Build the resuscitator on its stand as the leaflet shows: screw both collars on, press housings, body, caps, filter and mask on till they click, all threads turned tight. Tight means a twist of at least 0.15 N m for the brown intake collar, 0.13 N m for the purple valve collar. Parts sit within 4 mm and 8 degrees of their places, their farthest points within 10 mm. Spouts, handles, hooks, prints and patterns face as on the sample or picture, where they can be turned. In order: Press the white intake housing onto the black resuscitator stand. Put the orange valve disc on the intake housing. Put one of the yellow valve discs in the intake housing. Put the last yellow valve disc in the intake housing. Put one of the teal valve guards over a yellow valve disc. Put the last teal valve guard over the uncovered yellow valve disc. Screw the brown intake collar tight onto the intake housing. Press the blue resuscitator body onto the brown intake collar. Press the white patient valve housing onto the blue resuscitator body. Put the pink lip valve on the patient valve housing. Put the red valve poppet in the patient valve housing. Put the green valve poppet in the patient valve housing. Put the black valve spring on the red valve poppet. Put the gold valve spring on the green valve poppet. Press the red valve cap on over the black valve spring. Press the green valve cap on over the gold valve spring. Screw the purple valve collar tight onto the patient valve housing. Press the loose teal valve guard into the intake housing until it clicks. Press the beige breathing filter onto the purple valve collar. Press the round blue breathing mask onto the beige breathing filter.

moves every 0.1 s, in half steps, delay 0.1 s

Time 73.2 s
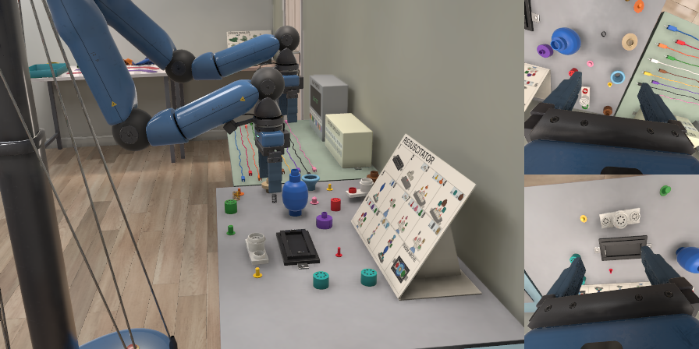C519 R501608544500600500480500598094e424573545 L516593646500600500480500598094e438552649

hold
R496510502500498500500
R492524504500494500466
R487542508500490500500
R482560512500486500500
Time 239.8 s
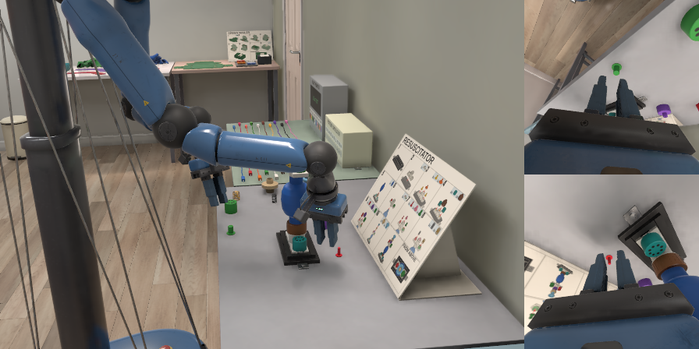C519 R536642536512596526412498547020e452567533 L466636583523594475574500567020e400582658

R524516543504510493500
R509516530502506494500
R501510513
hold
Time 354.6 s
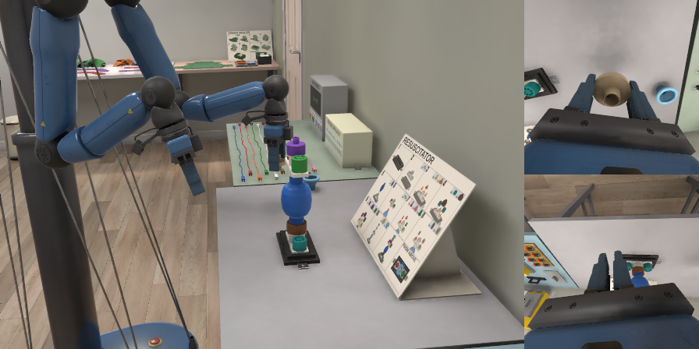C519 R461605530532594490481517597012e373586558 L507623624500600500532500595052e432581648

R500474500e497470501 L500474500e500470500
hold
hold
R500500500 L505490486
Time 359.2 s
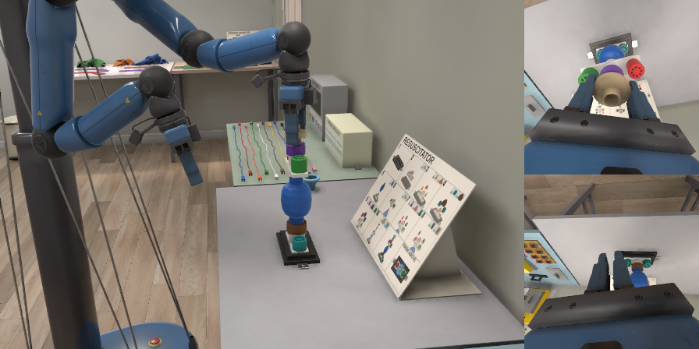C519 R460601530532594490481517597012e373580558 L517585555501600500532500595052e457536607

hold
L497498501500502500500
hold
hold
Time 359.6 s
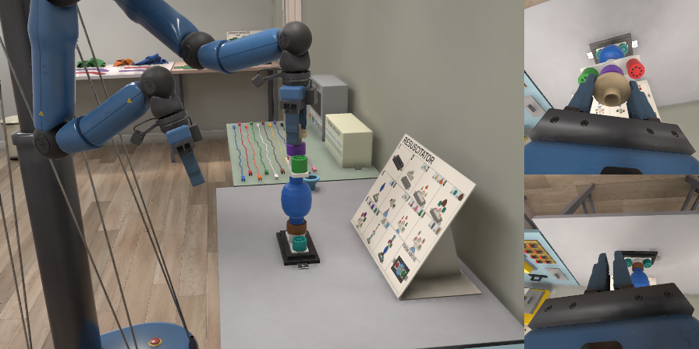C519 R461601530532594490481517597012e373580558 L517585555500600500532500595052e457536607

hold
L500498500502502501510
L497498501500502500506
hold
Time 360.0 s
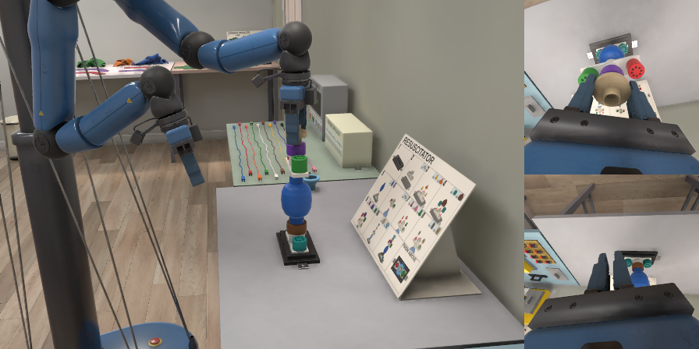C519 R461601530532594490481517597012e373580558 L517585555500600500532500595052e457536607

hold
hold
hold
L502494501
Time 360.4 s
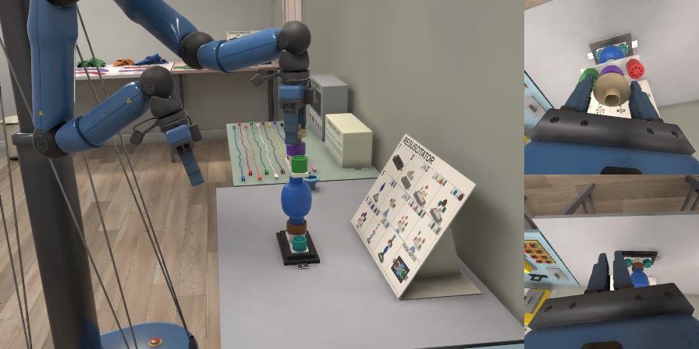C519 R461601530532594490481517597012e373580558 L516585555501600500533500594058e457536607

L500480500
L500470500
L500466500
L501462503
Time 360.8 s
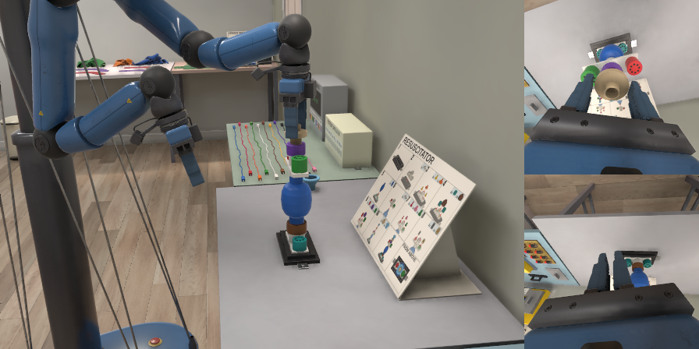C519 R461601530532594490481517597012e373580558 L517580555500600500533500594058e457536607

L502462504
L510468521
L523480552498498499500
L532500577496494495500
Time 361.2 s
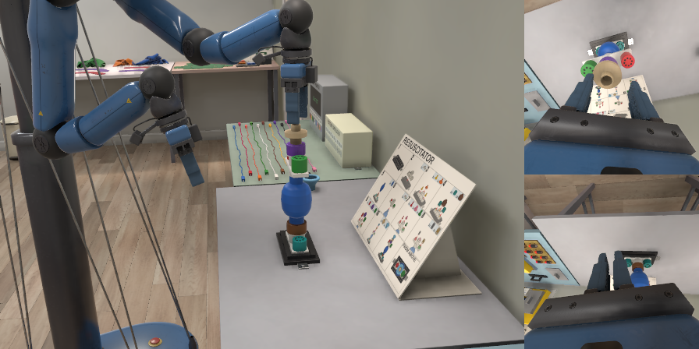C519 R461601529532594490481517597012e373580558 L518572558501600500533500594058e458534607

L535518591496494495500
L529536597498494496500
L522550592499492494500
L514558587502492494514
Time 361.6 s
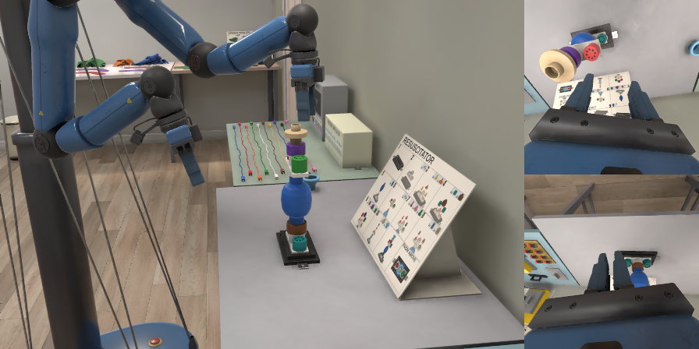C519 R461601530532594490481517597012e373580558 L525578579505600497528502596058e459544619

R498500499 L510564584501492496500
L509566583501490496500
L508568585501490496500
L508568585501492496500
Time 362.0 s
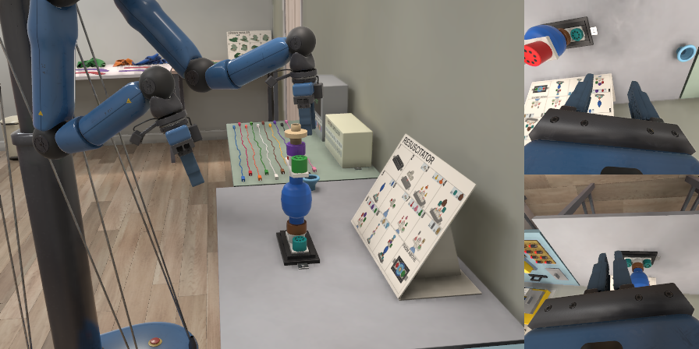C519 R461601530532594490481517597012e373580558 L528592597509600498522501598062e455556631

L508566585501492496500
L508564585501492496500
L508562585501494496500
L509562586499494497500
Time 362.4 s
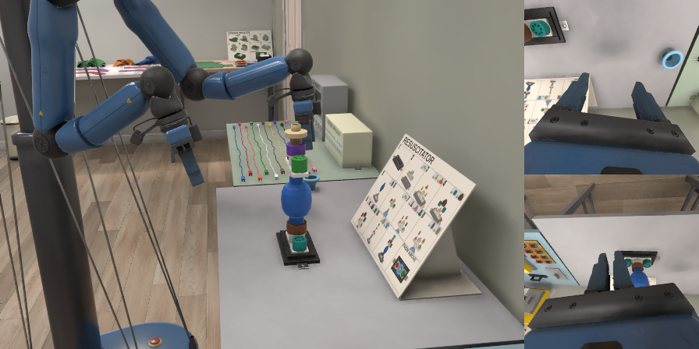C519 R461601530532594490481517597012e373580558 L529607617512599498516500599072e449564641

L509562586499494497500
L511562587501494496500
L511560587501494496500
L510560589499494497500
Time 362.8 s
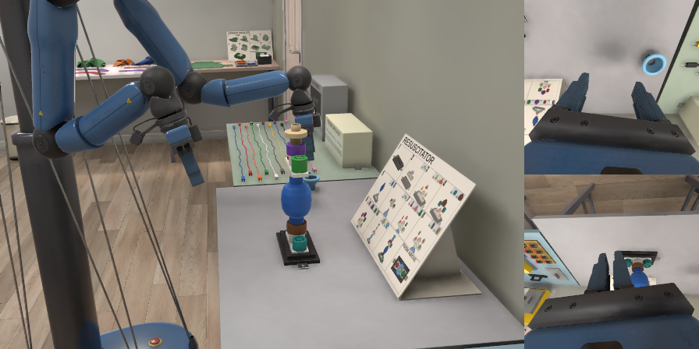C519 R461601530532594490481517597012e373580558 L532621636514599498511500599072e445568650

L511560587499494497500
L511558580501494496500
L510554567
L507546551501498498500
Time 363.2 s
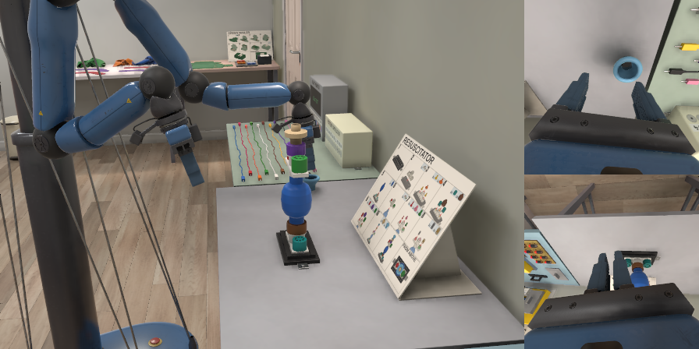C519 R461601530532594490481517597012e373580558 L534635655516599499507500600072e445569657

L506536531501498498500
L503524514
L499510504
hold
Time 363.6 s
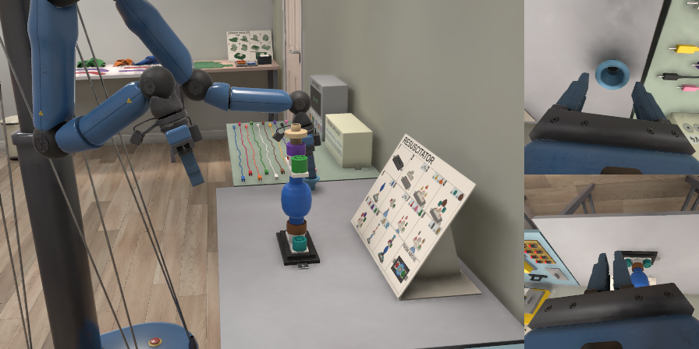C519 R461601530532594490481517597012e373580558 L535642661517599499506500600072e447568660

hold
hold
L500512500
L500526500
L500536500
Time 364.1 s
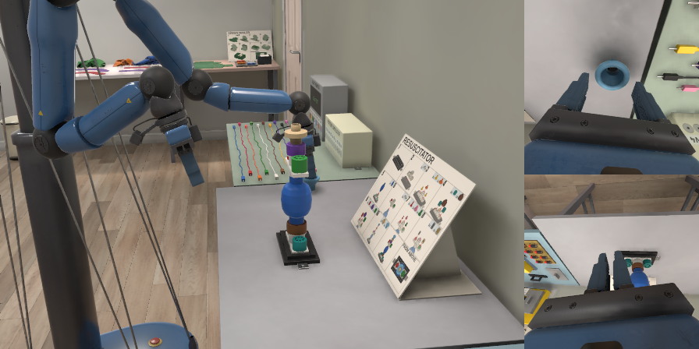C519 R461601530532594490481517597012e373580558 L535643661517599499506500600072e447567660

L500540500
L500536500
L500526500
L500514500
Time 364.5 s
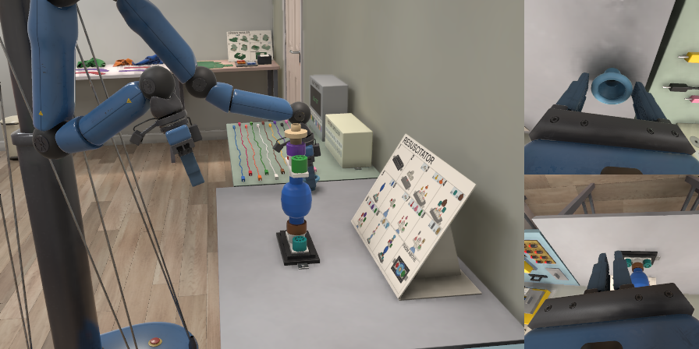C519 R461601530532594490481517597012e373580558 L535651661517599499506500600072e450565660

L500506500
hold
hold
L498500499500500500460
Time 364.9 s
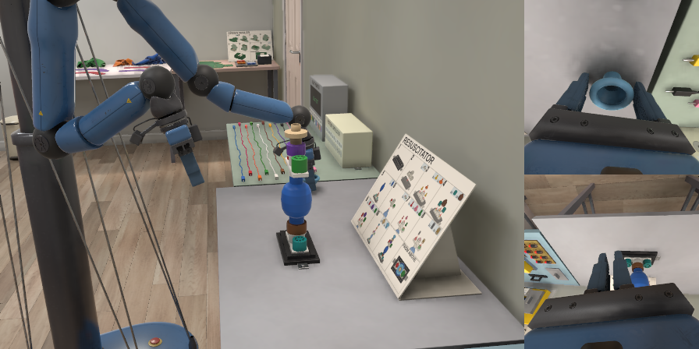C519 R461601530532594490481517597012e373580558 L535653661517599499506500600072e452564660

L498500499500500500460
L500500500500500500460
hold
L499498502500500500460
L499498502500500500490
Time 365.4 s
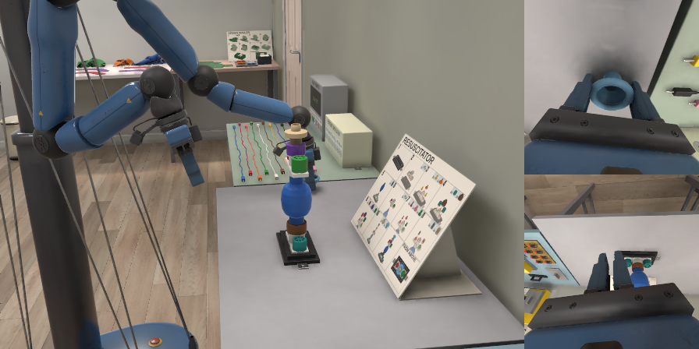C519 R461601530532594490481517597012e373580558 L535654661517599499506500600060e452564660

L500500500500500500490
L500500500500500500490
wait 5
L499482494
L497466486
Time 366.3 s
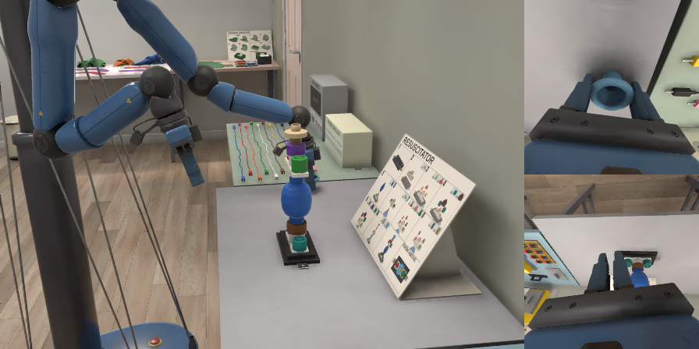C519 R461601530532594490481517597012e373580558 L535654661517599499506500600060e451564660

L494454469500504500500
L491446453500506500500
L489440434500508500500
L488436424499510502500
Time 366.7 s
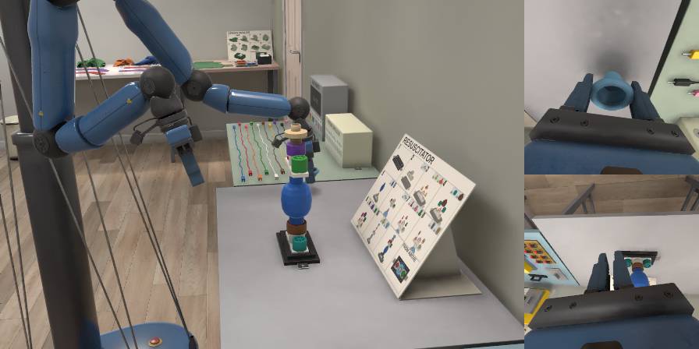C519 R461601530532594490481517597012e373580558 L534644654517598499509500600060e446568658

L488434422499512502500
L486434421500512500500
L486434421500512500500
L487434423499510502500
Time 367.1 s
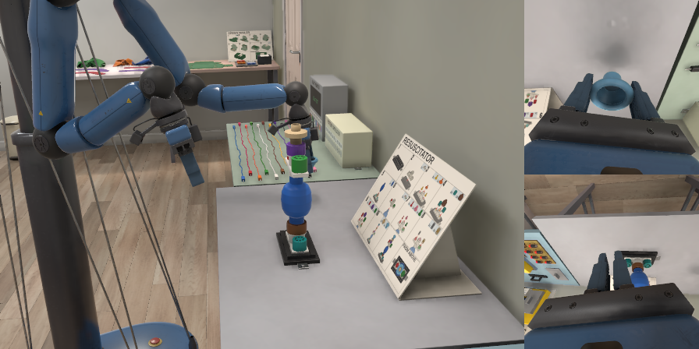C519 R461601530532594490481517597012e373580558 L531629637517598498517499599060e442570652

L487434423499510502500
L488432422500512500500
L488432422500512500500
L487432423500512500500
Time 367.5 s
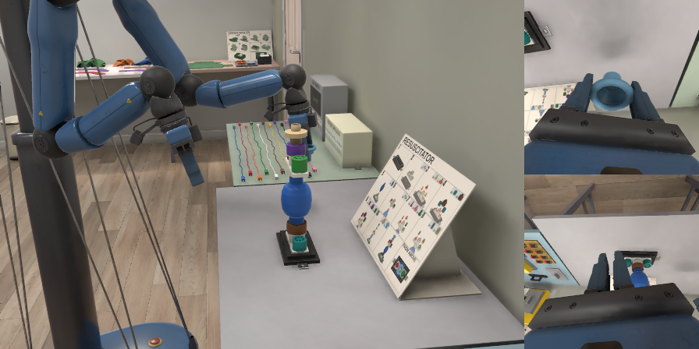C519 R461601530532594490481517597012e373580558 L528614620517599496525500597060e443569645

L487432423499512502500
L487432423499510502500
L487430423500510500500
L488430424500512500500
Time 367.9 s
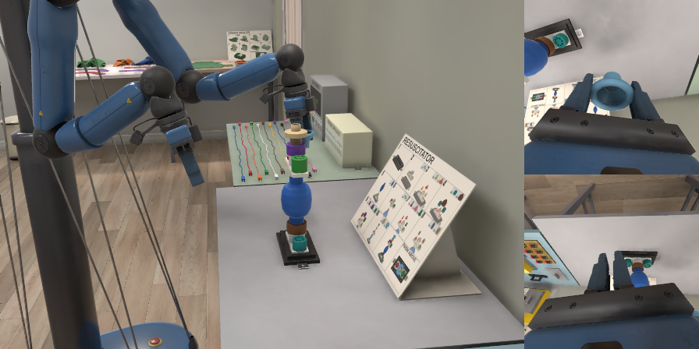C519 R461601530532594490481517597012e373580558 L525599602516599494534500594060e446565637

L487432423500512500500
L487434423500512500500
L485434422500512500500
L486436421499512502500
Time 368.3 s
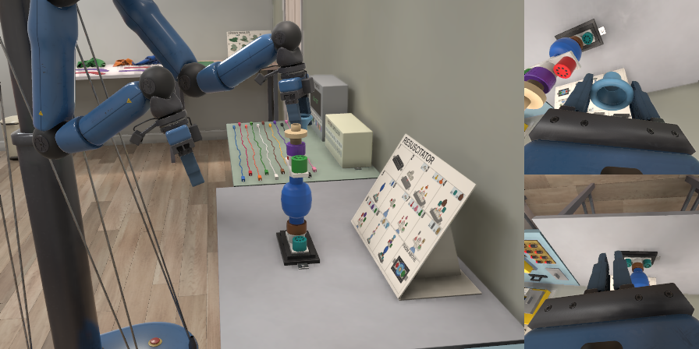C519 R461601530532594490481517597012e373580558 L522584585516599493542499591060e450558627

L486440418500512500500
L487446416500512500500
L486462421498510499500
L487476431498508499500
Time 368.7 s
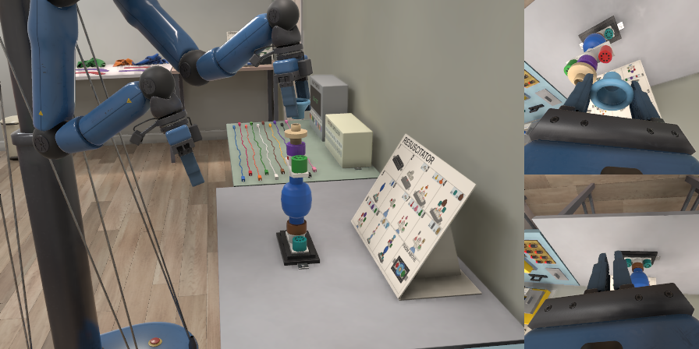C519 R461601530532594490481517597012e373580558 L519571567515599492550499586060e454547615

L490494450498508499500
L496506471
L499508487
hold
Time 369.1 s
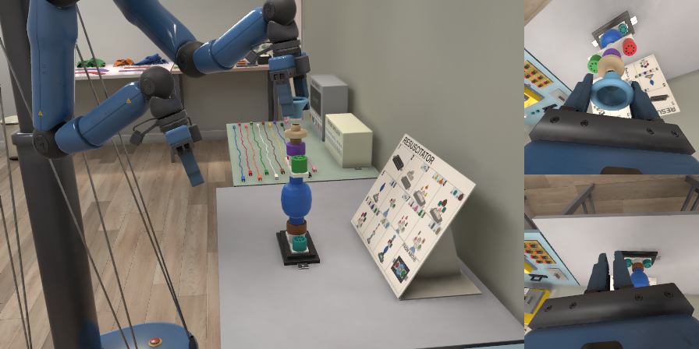C519 R461601529532594490481517597012e373580558 L517569555515598491555499584060e454542609

hold
hold
L499502502
L499506502
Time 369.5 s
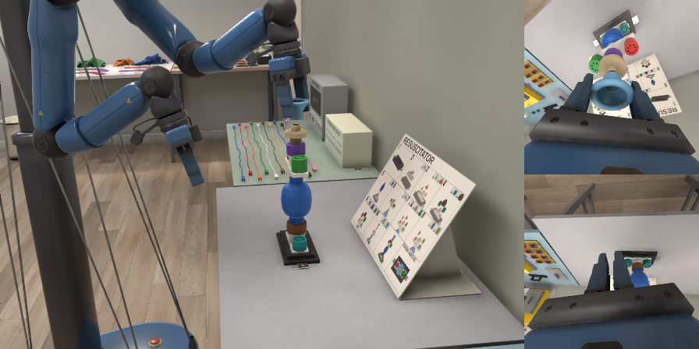C519 R461601530532594490481517597012e373580558 L517569555515598490555500584060e453542609

L500514500
L500522500
L500526500
L500526500
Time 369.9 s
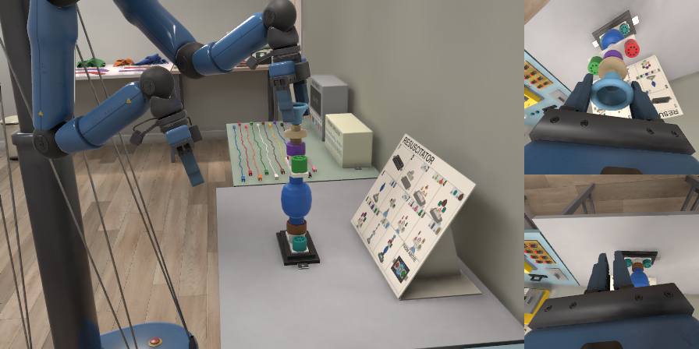C519 R461601530532594490481517597012e373580558 L517572555515598491555500584060e453543610

L500526500
L500526500
L500532500
L500542500501500503500
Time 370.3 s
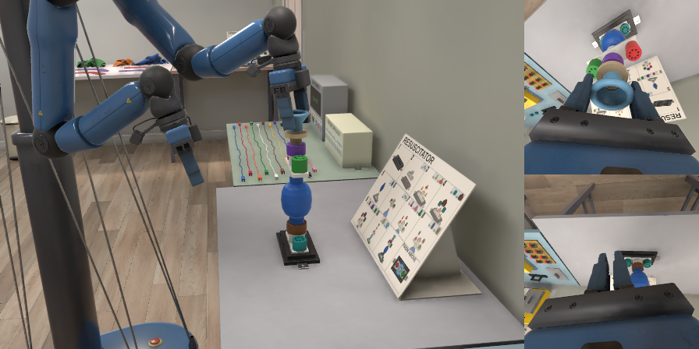C519 R460601530532594490481517597012e373580558 L517576554516598490555500584060e452544610

L502542501
hold
hold
hold
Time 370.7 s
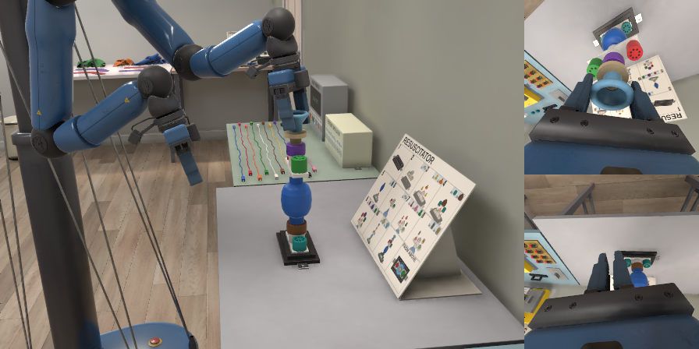C519 R460601530533594489481517597012e373580558 L517576554517598488555501584060e452545611

hold
L498524503507504504500
L497510505
L501502503
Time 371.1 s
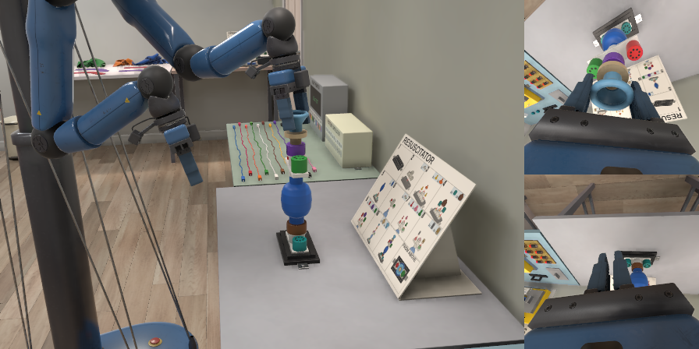C519 R460601530533594489481517597012e373580558 L517576554516598489555500583060e452545611

L499498502503504502500
L498496503
hold
hold
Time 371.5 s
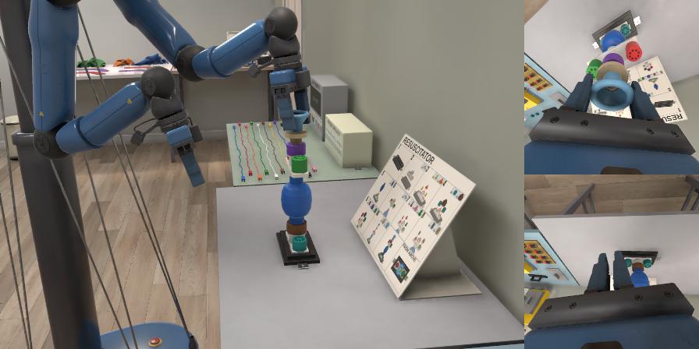C519 R461601529532594490481517597012e373580558 L517576554514598490555500583060e452545610

hold
hold
R500500500500500500540 L500496500501504498510
R499500502500500500540 L499496502501504498506
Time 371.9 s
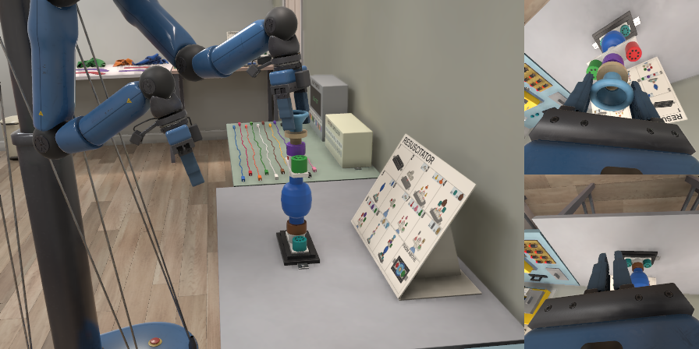C519 R461601530532594490481517597012e373580558 L517576554514599490555500583060e452545610

R497500501500500500540
R497500501500500500540
R500500500500500500540
R500500500500500500540 L498502499500500500500
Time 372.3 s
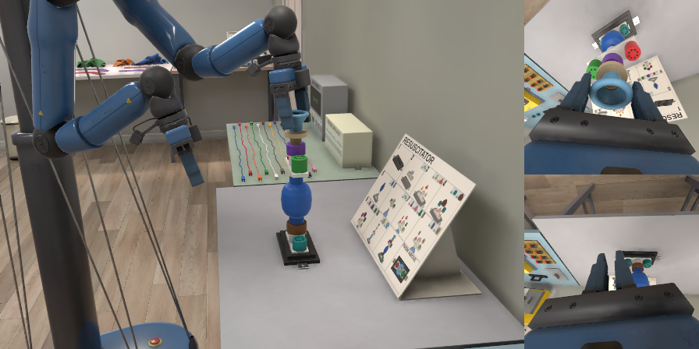C519 R461601530532594490481517597023e373580558 L517576555515598490556500583066e452544610

R500500500500500500540
R500500500500500500540
R500498500500500500527
hold
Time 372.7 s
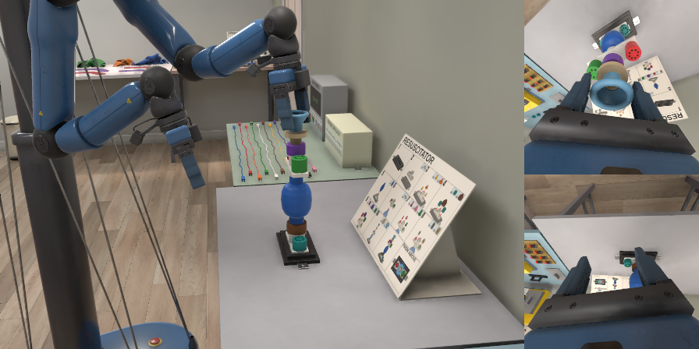C519 R461601530532594490481517597081e373580558 L517576554515598490556500583066e452545610

hold
hold
L500494500
L500484500
L500474500
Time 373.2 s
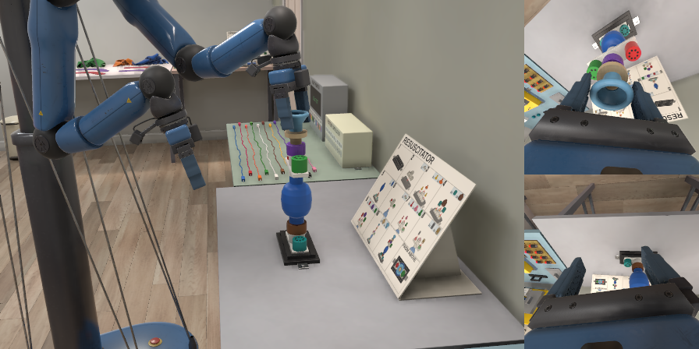C519 R461601530532594490481517597093e373580558 L517575555515598490556500583066e452544610

L500470500
L499466502
L497464505498500499500
L483474518491500499500
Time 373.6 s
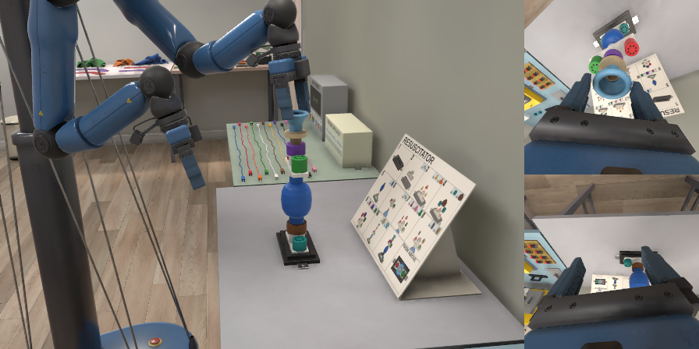C519 R461601530532594490481517597093e373580558 L517569555515598490556500583066e453542609

L464494539482502495500
L450512556472502491500
L438524567468502490500
L435532572468502490528
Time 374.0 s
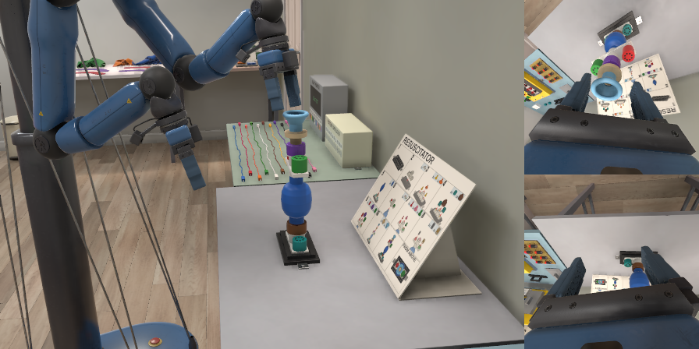C519 R461601529532594490481517597093e373580558 L510567562519596477557508581066e448555618

L433538571469502489500
R500500500 L433544566472502488500
L436548563475502490500
L433550556478500490500
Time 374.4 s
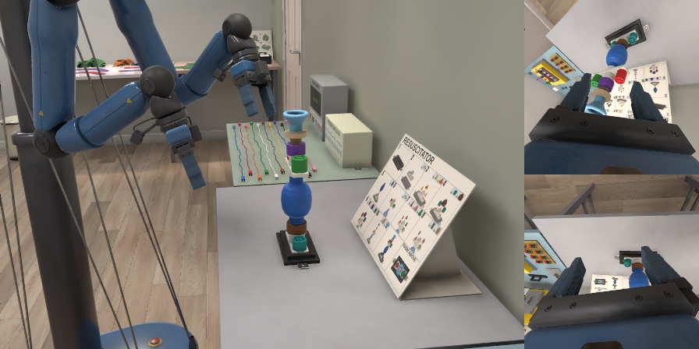C519 R461601530532594490481517597093e373580558 L496575577526585455560522577066e428574639

L427552547482498488500
L425546522490498486500
L424534487503496485500
L432526468512494486500
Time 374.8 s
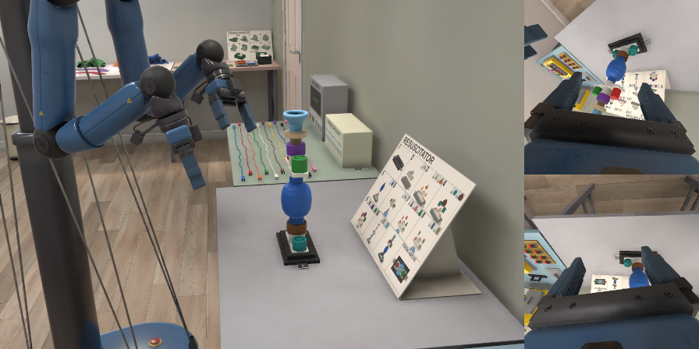C519 R461601530532594490481517597093e373580558 L480586587534576445562526574094e402582656

L446524473512494489500
L466518486509496494500
L486508495
hold
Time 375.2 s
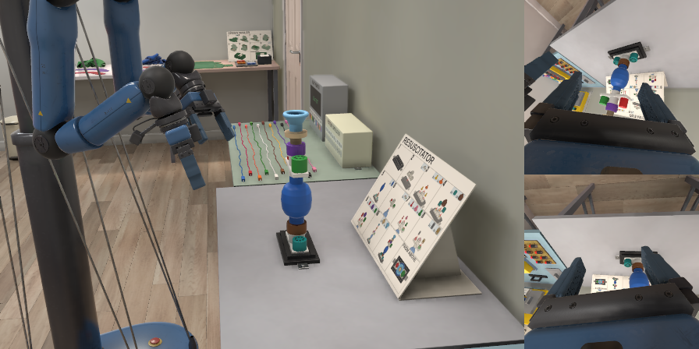C519 R461601529532594490481517597093e373580558 L468591582543577452560515578094e394582662

hold
hold
hold
hold
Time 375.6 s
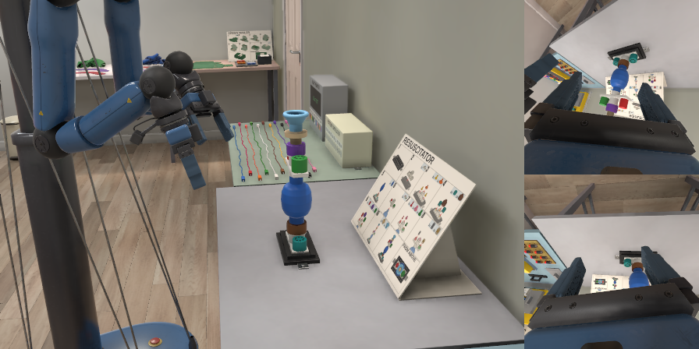C519 R461601530532594490481517597093e373580558 L467591582543577452560515578094e394582662

hold
hold
hold
hold
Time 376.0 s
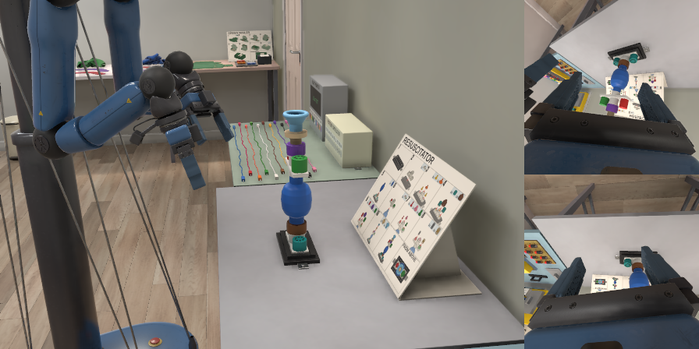C519 R461601530532594490481517597093e373580558 L467591582543577452560515578094e394582662

hold
hold
hold
hold
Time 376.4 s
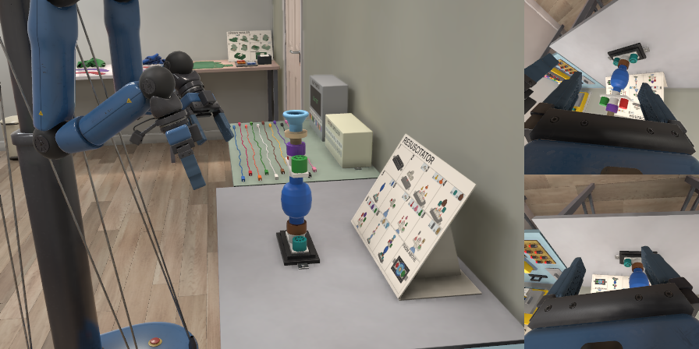C519 R461601530532594490481517597093e373580558 L467591582543577452560515578094e394582662

hold
hold
hold
hold
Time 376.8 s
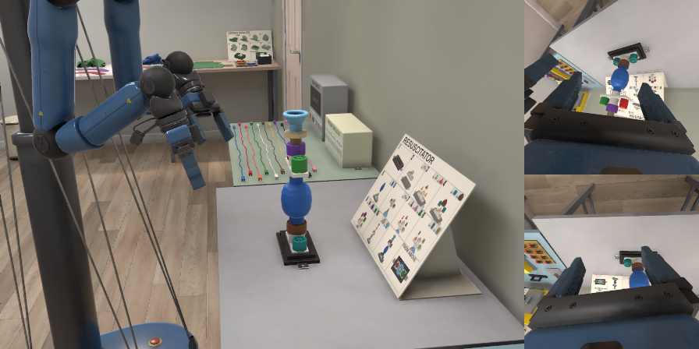C519 R461601530532594490481517597093e373580558 L467591582543577452560515578094e394582662

done
